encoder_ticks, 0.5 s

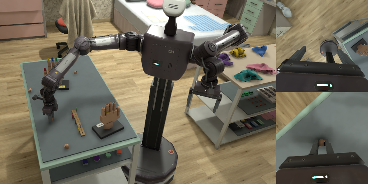R joints 88 61 -124 53 -59 20 -13, 473 -589 869, 0 0 -100, -98 -18 0, 23. L joints 147 24 -140 80 -84 52 126, 527 244 1266, 0 0 -100, 0 -100 0, 110. Torso joints 798. Base. Camera 1496 127 1978, -79 -15 -59, -26 96 10
3046,2746,637,2646,1374,2273,1898,23,3721,2319,458,2961,1094,2641,3480,110,798,0,0,2048

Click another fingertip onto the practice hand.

3211,2831,680,2914,1223,2145,1892,0,3720,2318,457,2960,1095,2641,3480,110,798,0,0,2048
